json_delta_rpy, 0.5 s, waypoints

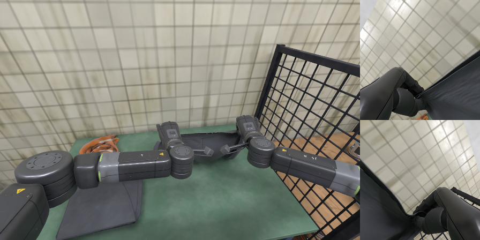R 580 -356 1085, 63 -33 -70, 74 -1 67, 0, tips 17 40 124, 22 52 126, 6 48 125, -12 47 122, -28 49 109. L 579 -43 1087, 66 18 -73, -74 0 -67, 0, tips 14 -37 124, 22 -49 125, 4 -48 126, -12 -47 122, -28 -88 110. Base. Head -9 34. Camera 81 -16 1504, 81 -12 -57, -15 -99 0

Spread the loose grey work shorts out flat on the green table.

{"right": {"position": {"x": 34.8, "y": -1.3, "z": 0.7}, "rotation": {"roll": -0.1, "pitch": -0.1, "yaw": -0.1}, "thumb": {"thumb_x": 3.7, "thumb_y": 38.6, "thumb_z": -22.5}, "index": {"index_x": -4.5, "index_y": -25.6, "index_z": -13.2}, "middle": {"middle_x": -0.5, "middle_y": -11.3, "middle_z": -6.6}, "ring": {"ring_x": 0.0, "ring_y": 0.2, "ring_z": 0.0}, "little": {"little_x": 0.1, "little_y": 0.8, "little_z": 0.0}}, "left": {"position": {"x": 35.7, "y": -1.0, "z": 0.9}, "rotation": {"roll": 0.0, "pitch": -0.1, "yaw": -0.1}, "thumb": {"thumb_x": 6.4, "thumb_y": -38.2, "thumb_z": -20.9}, "index": {"index_x": -4.0, "index_y": 22.7, "index_z": -12.4}, "middle": {"middle_x": 1.5, "middle_y": 12.6, "middle_z": -7.7}, "ring": {"ring_x": -0.1, "ring_y": -0.4, "ring_z": 0.1}, "little": {"little_x": 0.1, "little_y": -1.0, "little_z": 0.0}}, "base": {"forward": -34.2, "left": 0.0, "turn_left": 0.1}}
